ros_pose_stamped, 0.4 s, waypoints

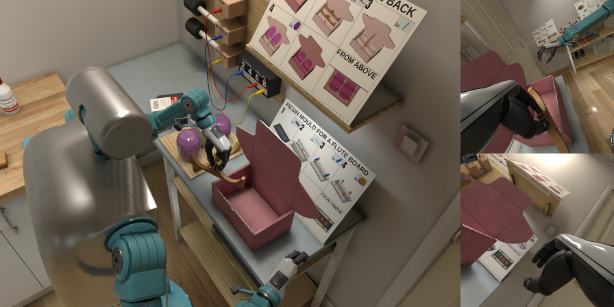R 465 -299 136, 72 26 -64, 61 22 77, 32, tips 15 23 124, 21 70 125, 4 70 125. L 398 87 191, -13 -14 -98, -53 85 -6, 8, tips 16 -30 124, 16 -61 126, 7 -44 63. Base. Camera 43 -693 1204, 31 59 -74, 90 -44 2
right_pose: {position: {x: 0.4654, y: -0.2993, z: 0.1356}, orientation: {x: 0.520, y: 0.742, z: 0.347, w: 0.240}}
right_gripper: {position: 0.0322}
right_thumb: {thumb_x: 0.0153, thumb_y: 0.0231, thumb_z: 0.1241}
right_index: {index_x: 0.0210, index_y: 0.0702, index_z: 0.1254}
right_middle: {middle_x: 0.0042, middle_y: 0.0703, middle_z: 0.1252}
left_pose: {position: {x: 0.3984, y: 0.0872, z: 0.1913}, orientation: {x: 0.270, y: -0.958, z: 0.053, w: 0.081}}
left_gripper: {position: 0.0075}
left_thumb: {thumb_x: 0.0156, thumb_y: -0.0298, thumb_z: 0.1241}
left_index: {index_x: 0.0159, index_y: -0.0606, index_z: 0.1256}
left_middle: {middle_x: 0.0068, middle_y: -0.0441, middle_z: 0.0629}
base: {forward: 0.0000, left: 0.0000, turn_left: 0.000}

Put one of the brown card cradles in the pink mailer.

right_pose: {position: {x: 0.4654, y: -0.2994, z: 0.1355}, orientation: {x: 0.520, y: 0.743, z: 0.347, w: 0.240}}
right_gripper: {position: 0.0323}
right_thumb: {thumb_x: 0.0153, thumb_y: 0.0227, thumb_z: 0.1242}
right_index: {index_x: 0.0210, index_y: 0.0700, index_z: 0.1257}
right_middle: {middle_x: 0.0042, middle_y: 0.0699, middle_z: 0.1254}
left_pose: {position: {x: 0.4371, y: -0.0176, z: 0.1768}, orientation: {x: 0.086, y: -0.996, z: 0.006, w: 0.006}}
left_gripper: {position: 0.0000}
left_thumb: {thumb_x: 0.0167, thumb_y: -0.0430, thumb_z: 0.1205}
left_index: {index_x: 0.0178, index_y: -0.0477, index_z: 0.1215}
left_middle: {middle_x: 0.0067, middle_y: -0.0441, middle_z: 0.0628}
